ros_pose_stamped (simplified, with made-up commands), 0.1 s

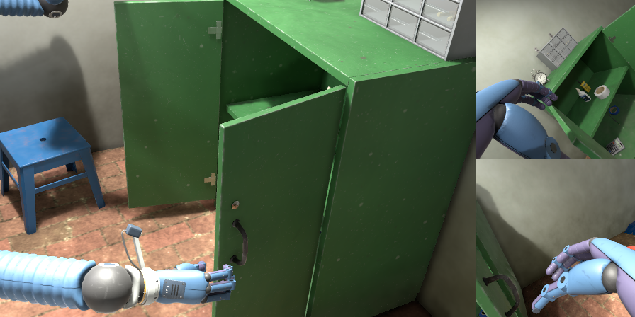R 905 -850 606, 60 65 -47, 77 -62 13, 41, tips 15 14 144, 23 69 142, 6 69 142, -10 69 137. L 716 48 957, 40 -12 -91, -86 28 -42, 116, tips 15 27 139, 23 -111 142, 6 -111 142, -11 -112 137. Camera 722 -1622 1395, 23 80 -55, 97 -24 5
right_pose: {position: {x: 0.9055, y: -0.8500, z: 0.6059}, orientation: {x: -0.758, y: -0.401, z: -0.486, w: 0.170}}
right_gripper: {position: 0.0405}
right_thumb: {thumb_x: 0.0150, thumb_y: 0.0137, thumb_z: 0.1442}
right_index: {index_x: 0.0227, index_y: 0.0694, index_z: 0.1417}
right_middle: {middle_x: 0.0061, middle_y: 0.0690, middle_z: 0.1418}
right_ring: {ring_x: -0.0102, ring_y: 0.0694, ring_z: 0.1373}
left_pose: {position: {x: 0.7164, y: 0.0476, z: 0.9567}, orientation: {x: -0.576, y: 0.789, z: -0.172, w: 0.128}}
left_gripper: {position: 0.1162}
left_thumb: {thumb_x: 0.0151, thumb_y: 0.0268, thumb_z: 0.1388}
left_index: {index_x: 0.0231, index_y: -0.1109, index_z: 0.1422}
left_middle: {middle_x: 0.0060, middle_y: -0.1108, middle_z: 0.1421}
left_ring: {ring_x: -0.0105, ring_y: -0.1115, ring_z: 0.1375}

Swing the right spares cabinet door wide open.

finished: true
